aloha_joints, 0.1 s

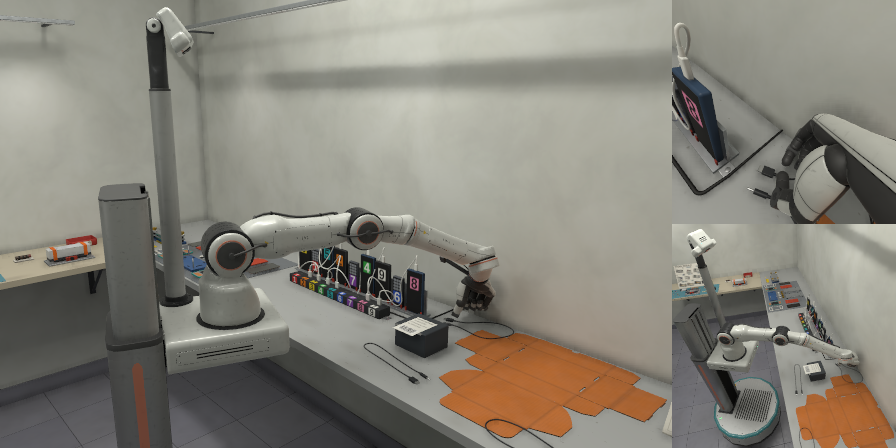R joints 1 80 34 -119 -65 142, 838 144 807, -24 22 -95, 77 63 -5, 2, tips 25 50 154, 26 84 157, 9 62 106, -14 57 93, -30 55 84. Torso joints 577. Base. Camera -144 -1293 1538, 35 91 -24, 93 -36 -1
[0.017, 1.405, 0.586, -2.086, -1.138, 2.482, 0.01, 0.025, 0.050, 0.154, 0.026, 0.084, 0.157, 0.009, 0.062, 0.106, -0.014, 0.057, 0.093, -0.030, 0.055, 0.084, 0.577, 0.000, 0.000, 0.000]

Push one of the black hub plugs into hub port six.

[0.016, 1.435, 0.541, -2.085, -1.161, 2.493, 0.01, 0.025, 0.050, 0.154, 0.026, 0.083, 0.156, 0.009, 0.061, 0.105, -0.014, 0.057, 0.093, -0.030, 0.055, 0.084, 0.577, 0.000, 0.000, 0.000]
